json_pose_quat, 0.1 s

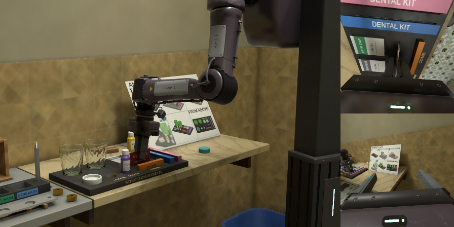R 358 -407 1039, 70 71 -7, 71 -70 -3, 110. L 318 395 852, -6 17 -98, -95 -31 0, 16. Base. Camera -1122 1030 1290, 87 -45 -18, -46 -89 0
{"right": {"position": [0.358, -0.407, 1.039], "rotation": [0.273, -0.680, -0.270, -0.625], "gripper": 0.110}, "left": {"position": [0.318, 0.395, 0.852], "rotation": [0.052, -0.806, 0.586, 0.073], "gripper": 0.016}, "base": [0.000, 0.000, 0.000]}

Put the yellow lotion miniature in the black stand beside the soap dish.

{"left": {"position": [0.322, 0.394, 0.876], "rotation": [0.053, -0.801, 0.592, 0.071], "gripper": 0.048}}
